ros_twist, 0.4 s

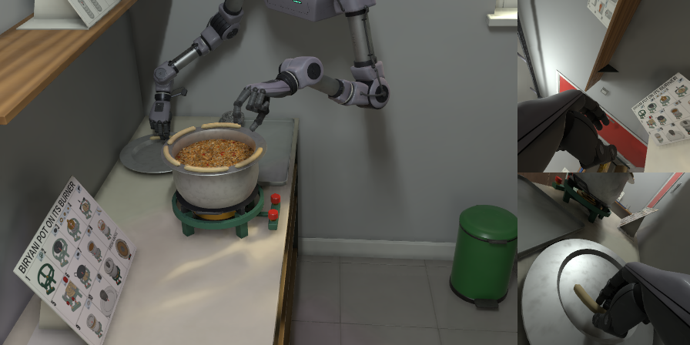R 307 -468 45, 0 -1 -100, 72 70 -1, 12, tips 15 29 124, 21 56 126, 5 56 125, -12 41 61, -27 38 56. L 497 321 448, 64 16 -75, -76 20 -61, 34, tips 15 -23 124, 23 -71 126, 5 -71 126, -11 -40 66, -27 -38 59. Base. Camera 1329 1446 1122, -53 -68 -51, -78 63 -4

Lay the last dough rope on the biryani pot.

right_twist: {linear: {x: 0.110, y: 0.079, z: 0.158}, angular: {x: -0.01, y: 0.07, z: -0.53}}
right_gripper: {position: 0.000}
right_thumb: {thumb_x: 0.000, thumb_y: 0.000, thumb_z: 0.000}
right_index: {index_x: 0.000, index_y: 0.000, index_z: 0.000}
right_middle: {middle_x: 0.000, middle_y: 0.000, middle_z: 0.000}
right_ring: {ring_x: 0.000, ring_y: 0.000, ring_z: 0.000}
right_little: {little_x: 0.000, little_y: 0.000, little_z: 0.000}
left_twist: {linear: {x: 0.000, y: 0.000, z: 0.000}, angular: {x: 0.00, y: 0.00, z: 0.00}}
left_gripper: {position: 0.034}
left_thumb: {thumb_x: 0.000, thumb_y: 0.000, thumb_z: 0.000}
left_index: {index_x: 0.000, index_y: 0.000, index_z: 0.000}
left_middle: {middle_x: 0.000, middle_y: 0.000, middle_z: 0.000}
left_ring: {ring_x: 0.000, ring_y: 0.000, ring_z: 0.000}
left_little: {little_x: 0.000, little_y: 0.000, little_z: 0.000}
cmd_vel: {linear: {x: 0.000, y: 0.000}, angular: {z: 0.000}}
